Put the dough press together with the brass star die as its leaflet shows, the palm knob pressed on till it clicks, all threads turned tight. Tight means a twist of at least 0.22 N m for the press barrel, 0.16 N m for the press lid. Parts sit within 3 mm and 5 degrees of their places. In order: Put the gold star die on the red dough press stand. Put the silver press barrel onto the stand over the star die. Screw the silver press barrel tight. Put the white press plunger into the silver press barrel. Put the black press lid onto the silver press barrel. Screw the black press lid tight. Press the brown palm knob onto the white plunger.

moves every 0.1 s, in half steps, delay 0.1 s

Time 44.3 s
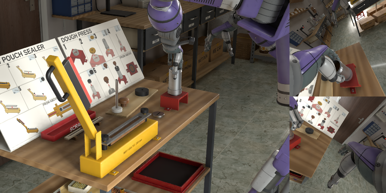C522 R579644745500600500418500557096t515488623i521606624m504606625r487607622e653645718 L531654698500600499482499402055t515489625i524419625m506418626r490460566e514557620

L493500499501432502500
L496498502501420502500
L499500503501404502500
L499500503501394502500e503558549
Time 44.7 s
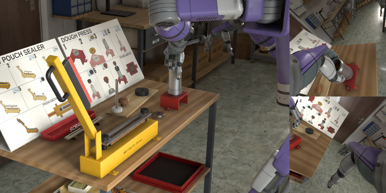C522 R579644745500600500418500557096t515488623i521606624m504606625r487607622e653645718 L531654698500600499530499405055t516489625i524419625m506418626r490460566e514576609

L501500502501392502500
L503500501501392502500e509542592
L503502501498390501500e516532603
L503502501498390501500e523526602
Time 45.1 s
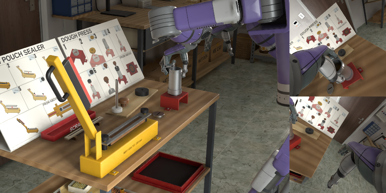C522 R579644745500600500418500557096t515488623i521606624m504606625r487607622e653645718 L530653698500600501590500456055t516489625i524419625m506418626r490460566e515587623

L504502500498392501500e522500600
L504502500497400499500t499495500i500505500m500505500e520476592
L501498502498416501500e517468571
L501500502498458501500t500495500i500505500m500506500
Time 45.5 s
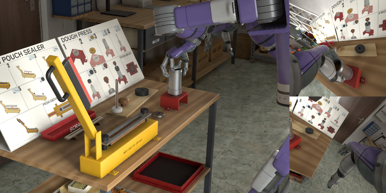C522 R579644745500600500418500557096t515488623i521606624m504606625r487607622e653645718 L530654698500600501594500534053t515488625i524420625m506420626r490460566e519588643

L502502499497518499500t500496500i500504500m500504500
L502500499497566499500t501485498i499507499m500508498r500500499e484468474
L500500500500594500500t502470492i498515497m500515495r500500497
L500500500500608500500t504458485i497521495m499521492e475452437
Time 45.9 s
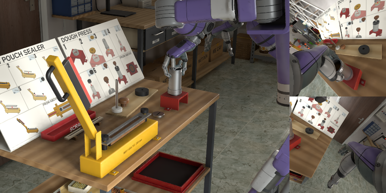C522 R579644745500600500418500557096t515488623i521606624m504606625r487607622e653645718 L530654698500600500595500531044t515483625i524424625m506424626r490460565e519583645

L500500500500608500500t504461486i498520495m499519493r500500497
L500498500499610498500t503462487i498521495m500521493r500500497e481456416
L498498501499610498500t502467489i498518496m501518494
L498500501500608500500t501474493i498515497m501515496r500500497e492456420
